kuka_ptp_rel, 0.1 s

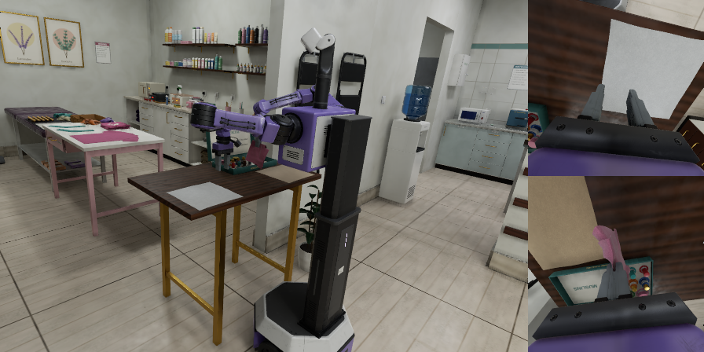R joints 119 30 60 101 -45 -84 85, 497 -100 181, 3 0 -100, 0 100 0, 3. L joints 112 63 60 124 -61 -91 85, 415 231 123, 0 0 -100, 0 100 0, 41. Torso joints 772. Base. Camera -735 1213 579, 63 -71 -31, -73 -68 7

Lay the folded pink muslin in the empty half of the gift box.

R: PTP_REL {A1 -0.47, A2 1.03, A3 -0.11, A4 -1.71, A5 -0.33, A6 -0.48, A7 -2.19}
R: GRIP(0.0)
L: PTP_REL {A1 -0.12, A2 -0.01, A3 -0.03, A4 -0.03, A5 -0.15, A6 0.12, A7 -0.06}
SET_torso({t1 0.8})
